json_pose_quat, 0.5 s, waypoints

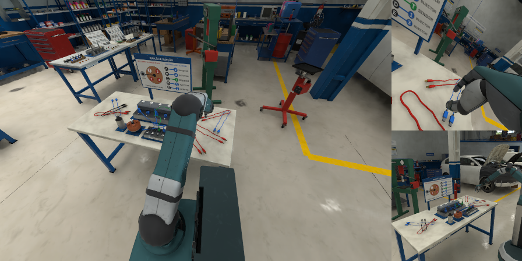R -66 -716 994, 8 -21 -97, -35 -92 17, 15, tips 15 26 125, 16 68 125, 7 43 74. Base. Head -85 45. Camera -53 92 1628, 6 -71 -71, -100 -9 0
{"arm": {"position": [-0.066, -0.716, 0.994], "rotation": [0.099, 0.978, -0.172, 0.056], "gripper": 0.015, "thumb": [0.015, 0.026, 0.125], "index": [0.016, 0.068, 0.125], "middle": [0.007, 0.043, 0.074]}, "base": [0.000, 0.000, 0.000], "head": [-1.483, 0.783]}

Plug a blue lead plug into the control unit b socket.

{"arm": {"rotation": [0.099, 0.978, -0.173, 0.055], "middle": [0.006, 0.043, 0.074]}, "base": [-0.146, -0.012, 0.172], "head": [-1.485, 0.783]}
